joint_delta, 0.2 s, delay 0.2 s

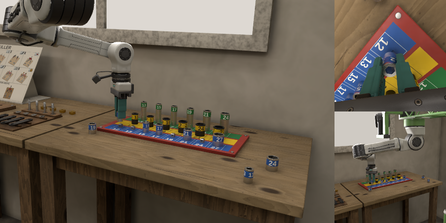R joints -67 82 105 99 -80 -77 5, 751 122 52, -1 0 -100, 62 78 -1, 22. Torso joints 481. Base. Camera -248 -522 356, 88 40 -24, 42 -91 4

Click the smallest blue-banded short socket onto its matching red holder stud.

R507496500486503503517478 B500500500
